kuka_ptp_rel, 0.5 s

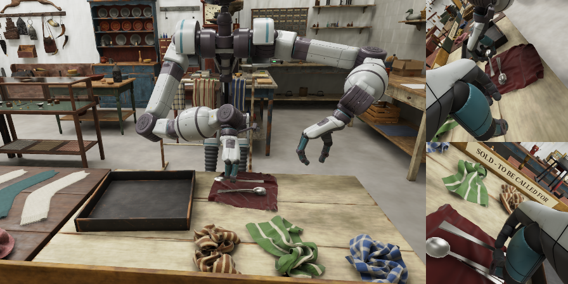R joints 50 19 -61 110 5 -93 64, 610 71 870, 3 -1 -100, 100 -3 3, 0, tips 24 44 133, 28 68 136, 9 55 81. L joints 71 75 -71 103 112 -60 -66, 567 372 955, 1 0 -100, -15 99 0, 41, tips 21 -27 153, 29 -89 155, 6 -88 155. Torso joints 533. Base. Camera 1575 115 1402, -93 -11 -36, -11 99 -2

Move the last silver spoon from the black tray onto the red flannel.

R: PTP_REL {A1 -0.55, A2 -0.81, A3 -1.69, A4 -2.68, A5 -1.35, A6 2.31, A7 1.31}
L: GRIP(40.7)
